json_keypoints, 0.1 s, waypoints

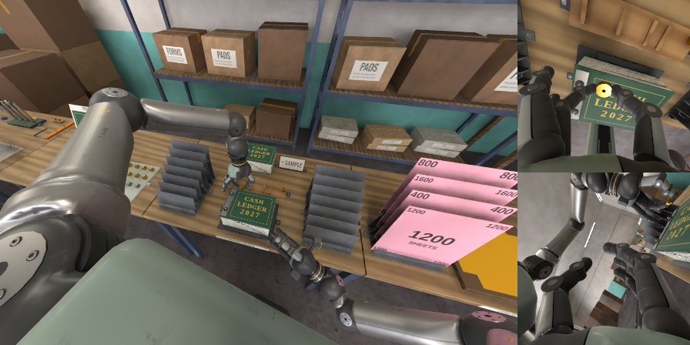R 344 70 192, 14 90 41, 42 32 -85, 32, tips 0 -27 146, 23 9 146, 0 23 147, -23 23 147. L 520 294 138, 0 0 -100, 38 -93 0, 19, tips 0 19 145, 23 -78 145, 0 -17 146, -23 -78 145. Base. Camera 127 33 751, 60 27 -75, 41 -91 0
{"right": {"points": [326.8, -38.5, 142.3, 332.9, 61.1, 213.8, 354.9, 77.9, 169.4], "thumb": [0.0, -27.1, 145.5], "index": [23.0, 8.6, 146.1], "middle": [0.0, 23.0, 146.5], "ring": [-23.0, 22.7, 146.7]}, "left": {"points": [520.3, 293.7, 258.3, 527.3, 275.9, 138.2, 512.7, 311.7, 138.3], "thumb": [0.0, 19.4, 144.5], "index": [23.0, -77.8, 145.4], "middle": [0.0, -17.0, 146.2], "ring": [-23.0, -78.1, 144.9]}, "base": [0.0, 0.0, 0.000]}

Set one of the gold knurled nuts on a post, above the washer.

{"right": {"points": [326.8, -38.4, 142.2, 333.0, 61.3, 213.6, 354.8, 77.9, 169.5], "thumb": [0.0, -27.3, 145.6], "index": [23.0, 9.5, 146.3], "middle": [0.0, 23.0, 146.3], "ring": [-23.0, 23.4, 146.7]}, "left": {"points": [492.4, 322.9, 254.2, 498.6, 312.6, 134.2, 485.6, 332.9, 134.2], "thumb": [0.0, 7.3, 140.4], "index": [23.0, -78.5, 144.9], "middle": [0.0, 1.2, 138.7], "ring": [-23.0, -77.7, 145.0]}, "base": [0.4, 0.2, 0.000]}
